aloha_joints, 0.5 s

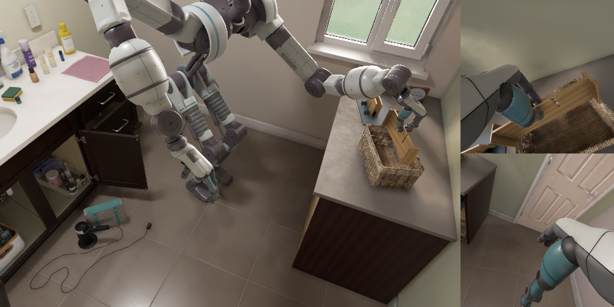R joints 37 131 -51 123 37 1 77, 473 -611 891, 0 0 -100, 100 0 0, 119, tips 21 -14 152, 30 130 154, 6 130 155. L joints 82 12 -22 84 -2 -103 47, 921 198 902, 1 0 -100, -81 -58 0, 1, tips 21 -46 153, 29 -67 155, 6 -68 154. Torso joints 365. Base. Camera 970 -1148 1758, -41 59 -70, 78 62 6
[1.430, 0.202, -0.392, 1.466, -0.042, -1.804, 0.821, 0.01, 0.021, -0.046, 0.153, 0.029, -0.067, 0.155, 0.006, -0.068, 0.154, 0.649, 2.280, -0.895, 2.144, 0.653, 0.015, 1.337, 1.00, 0.021, -0.014, 0.152, 0.030, 0.130, 0.154, 0.006, 0.130, 0.155, 0.365, 0.000, 0.000, 0.000]

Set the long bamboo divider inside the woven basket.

[1.361, 0.206, -0.406, 1.470, -0.077, -1.730, 0.850, 0.00, 0.023, -0.060, 0.148, 0.029, -0.058, 0.151, 0.006, -0.063, 0.153, 0.649, 2.280, -0.895, 2.144, 0.653, 0.015, 1.337, 1.00, 0.021, -0.014, 0.152, 0.030, 0.130, 0.154, 0.006, 0.130, 0.155, 0.365, 0.000, 0.000, 0.000]
